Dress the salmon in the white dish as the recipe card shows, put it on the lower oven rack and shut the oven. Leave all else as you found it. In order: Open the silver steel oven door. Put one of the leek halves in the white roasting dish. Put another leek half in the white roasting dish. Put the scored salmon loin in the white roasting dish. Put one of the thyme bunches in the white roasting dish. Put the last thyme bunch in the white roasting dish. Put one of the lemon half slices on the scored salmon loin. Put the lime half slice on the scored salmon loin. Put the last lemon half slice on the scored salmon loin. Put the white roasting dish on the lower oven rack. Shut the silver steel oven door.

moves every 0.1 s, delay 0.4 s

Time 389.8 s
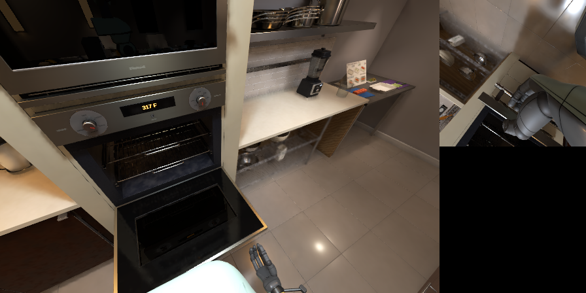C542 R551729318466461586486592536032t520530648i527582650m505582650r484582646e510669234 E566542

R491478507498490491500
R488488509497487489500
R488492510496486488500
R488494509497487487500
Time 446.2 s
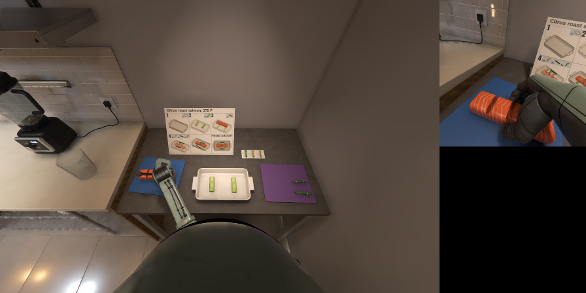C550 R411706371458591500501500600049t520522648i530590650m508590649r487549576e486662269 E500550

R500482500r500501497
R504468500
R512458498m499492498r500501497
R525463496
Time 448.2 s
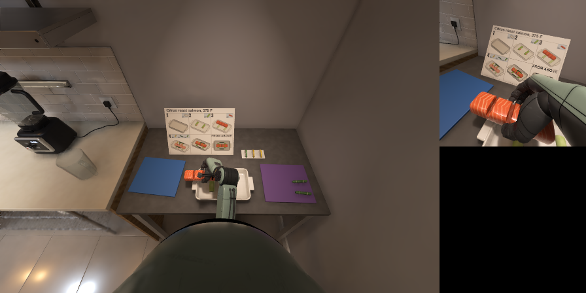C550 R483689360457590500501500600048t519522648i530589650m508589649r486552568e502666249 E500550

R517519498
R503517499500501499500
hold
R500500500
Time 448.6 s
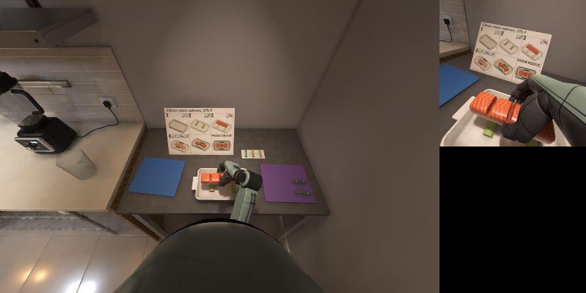C550 R505691357457590501501500600048t519522648i530589650m508589649r486552568e504666249 E500550

hold
hold
hold
Rt503518497
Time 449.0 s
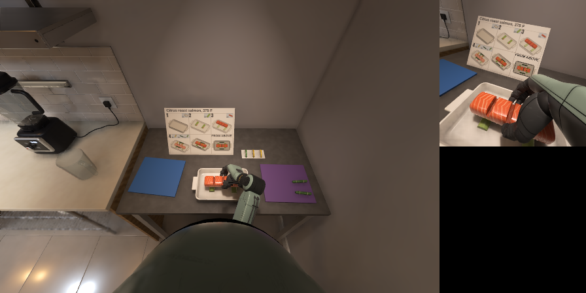C550 R507697357457590501502500600048t519522648i530589650m508589649r486552568e504666248 E500550

hold
hold
R500506500
R500513500
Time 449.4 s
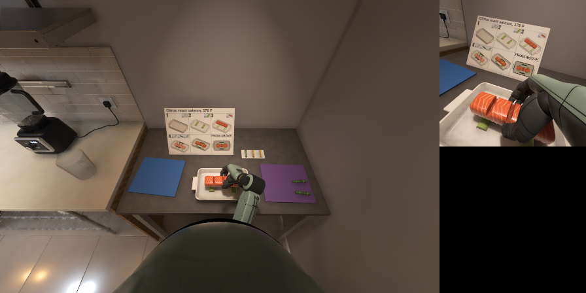C550 R507697357458591501502500600048t519522648i530589650m508589649r486552568e503666248 E500550

R500514499
R500511499
R500505500500500500500
hold
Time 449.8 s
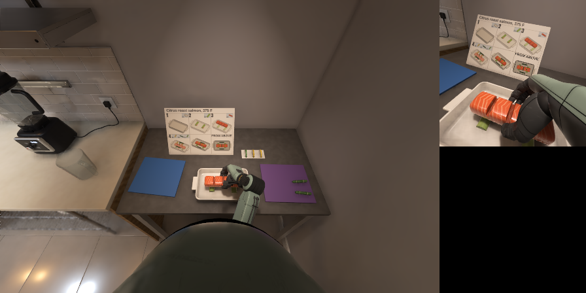C550 R507699357458591501502500600048t520522648i530589650m508589649r486552568e503666248 E500550

hold
R500501499t501513498i500493499m500494499
Rt500504500i500498500m500498500
Rt500499500i500501500m500501500
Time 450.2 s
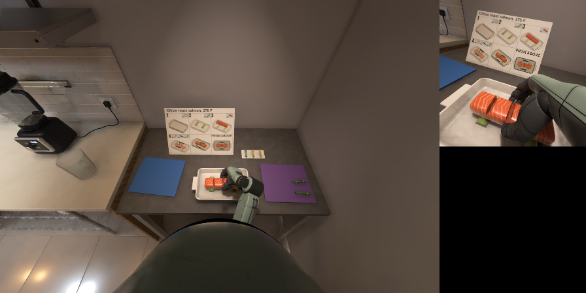C550 R507703357457590501501500600048t520522648i530589650m508589649r486552568e503666248 E500550

R500500500
Ri500501500m500501500
Rt500499500
Rt500498500i500503500m500503500
Rt500494500i500507500m500507500r500499503
Rt500490500i500511500m500511500r500498507
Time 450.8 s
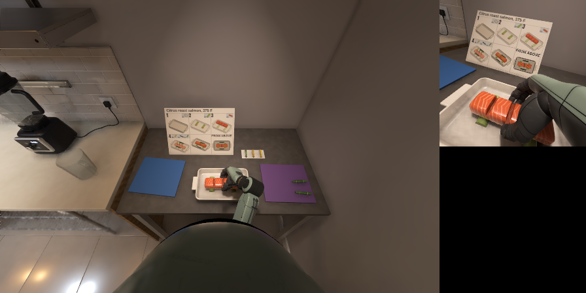C550 R507703357458591501502500600053t520520649i530591650m508591650r486552568e503666247 E500550

Rt500491500i500510500m500510500r500497508
Rm500506500r500498508
hold
R500499500r500500503
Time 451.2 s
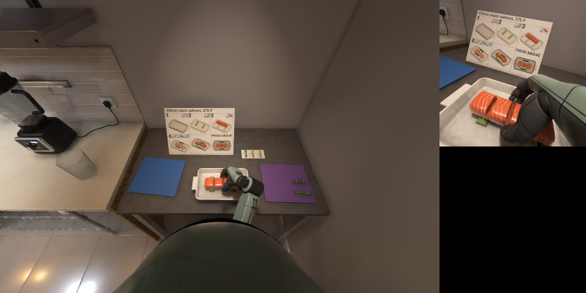C550 R507703357458591501501500600061t520516649i530596650m508596650r486551569e503666247 E500550

R500493500
R500485500r500500501
R500479500
R500477500
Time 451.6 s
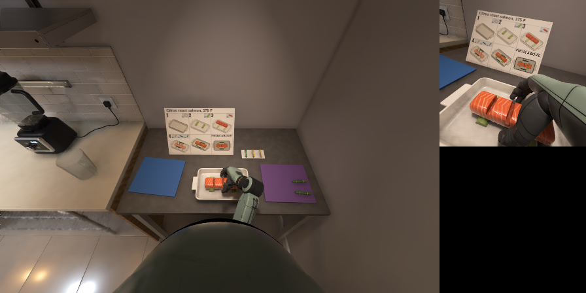C550 R507703357458591501501500600076t520509649i530604650m508604650r487548578e503666247 E500550

R500480500
R500485500
R500492500
hold
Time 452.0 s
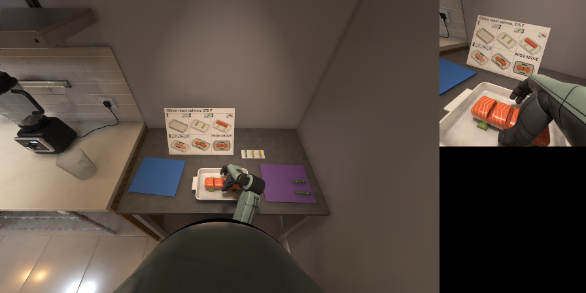C550 R507696357458591501502500600077t520508649i530604650m508604650r486548579e503666248 E500550

hold
hold
Ri500501500m500499500
Rt500495501i498506501m499487497
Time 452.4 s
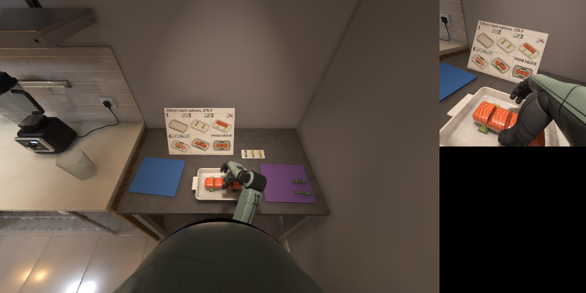C550 R507691357458591501502500600077t520508649i530604650m508604650r486548579e504666250 E500550

Rt500487500i494514500m498460476
Rt500482499i493514499m499453454
Rt500484498i492514497m501465450
Ri494509498
hold
Rm501499493
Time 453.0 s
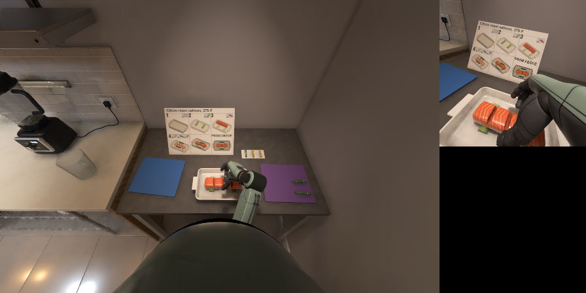C550 R507691357458591501501500600076t520500649i527614651m506575637r486548579e504666250 E500550

Rm501500495
hold
hold
hold
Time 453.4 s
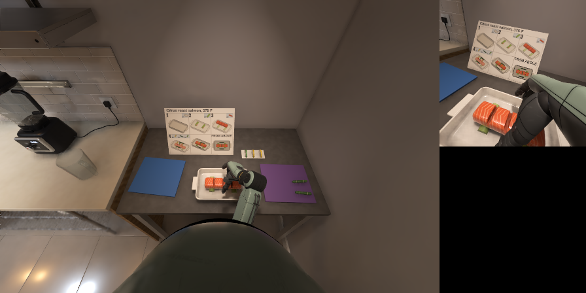C550 R507691357458591501501500600083t519487647i520626648m507552594r486548579e504666250 E500550

hold
R505492500500502500500t500506502i500494502
R512485500500505501500t500507502i500493502
R526489499501510501500t500512503i500488503m500500498r500500498
R538497498502514501500t500503500i500497500m499500500r500500501
R544500497502517502500t500504501i500496501m500500499r500500499
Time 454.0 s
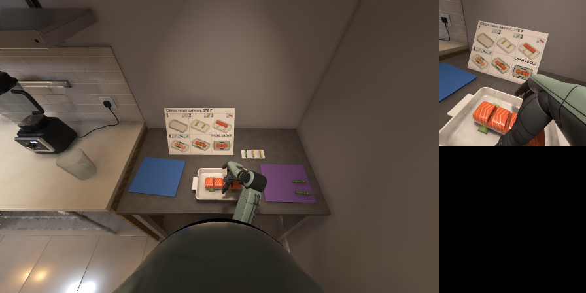C550 R507691357458591501501500600083t519487647i519626648m508552590r486548579e504666250 E500550

R545501497501518502500t500496499i500503499m500500501r500500501
R545501497501518501500t500499500i500499500
R545501497501518501500t500507501i500492501m500500498r500500498
R545501497501518501500t500515502i501484502m500500496r500500496
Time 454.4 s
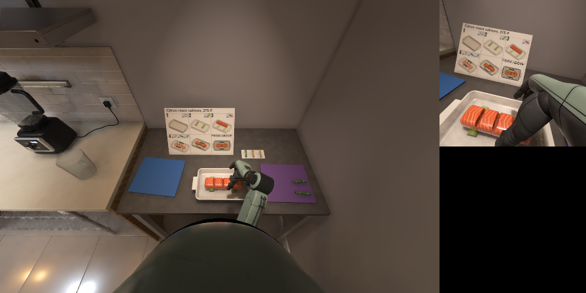C550 R518687357457590508516498599068t520497650i520615651m508552589r487548579e505666249 E500550

R545500498502518501500t500498499i500503499m500500501r500500501
R545500498502518501500t500493498i500510498m500500502
R544501497501518501500
R544501497501518501500i500504499
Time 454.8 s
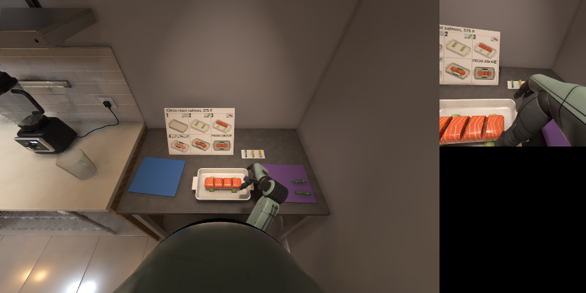C550 R538687356458588522542498591068t520496650i520614651m508552589r486548579e505666248 E500550

R545500498502518501500
R545500498502518500500
R544501498501518500500
R544501498501519501500
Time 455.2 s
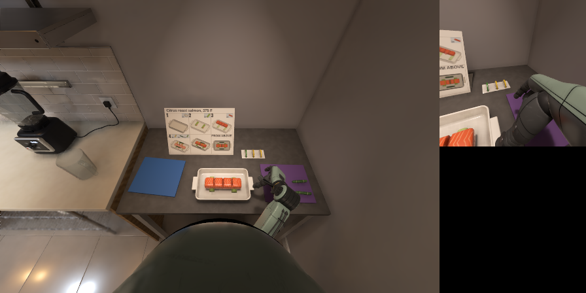C550 R558687355463586535565497576070t520496649i520617650m508552589r487548580e507666249 E500550

R545500499502519501500
R544500499502518501500
R544500498501518501500
R544501498501519501500
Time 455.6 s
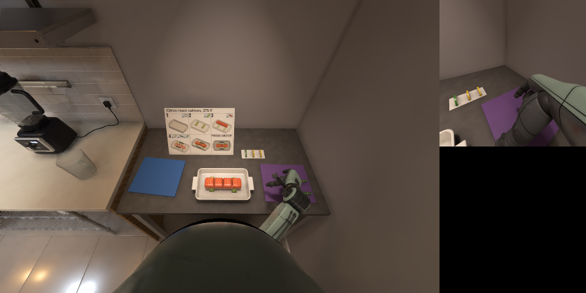C550 R578687355472584546583497556071t520495649i520617650m508552589r486548580e511666252 E500550

R543502499501518501500
R538510499501516501500
R531519499501513500500
R517523500500508499500
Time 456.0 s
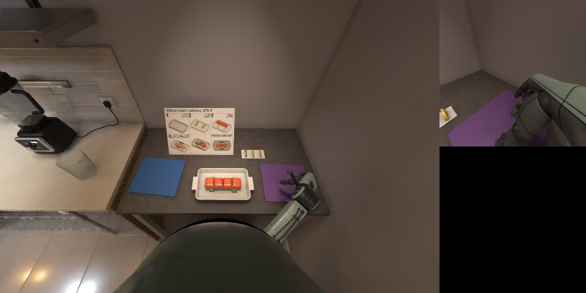C550 R598687354483582554595499532071t520495649i520617650m508552589r486548580e517664256 E500550

R505521500500503499500
R500513500
R499505500
hold
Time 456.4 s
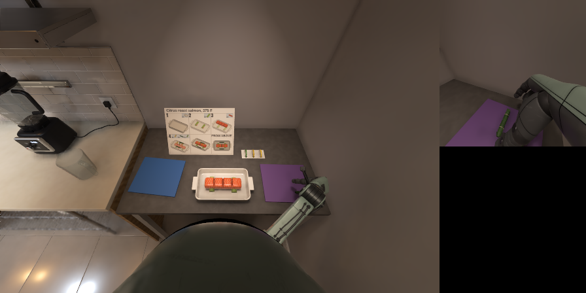C550 R615691354494581559600501509071t520495649i520617650m508552589r486548580e523663261 E500550

hold
hold
R499507505t500502500i500497500
R498514510t500506501i500493501m500500499r500500498
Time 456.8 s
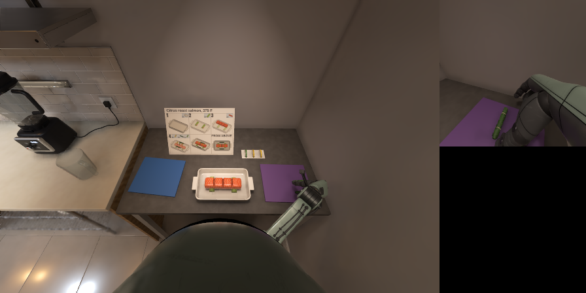C550 R617697354496581559600500506071t520495649i520617650m508552589r486548580e522663261 E500550

R498519513t500501500i500498500m500501500r500500499
R498521513i500501500r500500501
R498517511m500500501r500500501
R499512508
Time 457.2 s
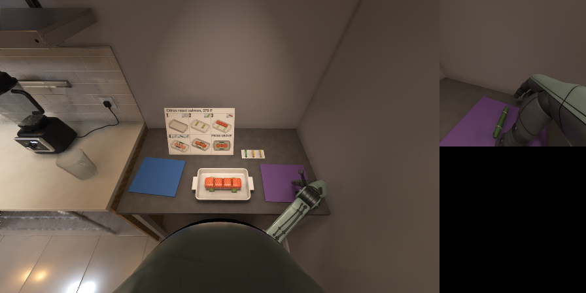C550 R616700356496581559600500506069t520496649i520615650m508552589r486548580e522663261 E500550

R500506504i500501500
hold
hold
Rt499502500i500498500
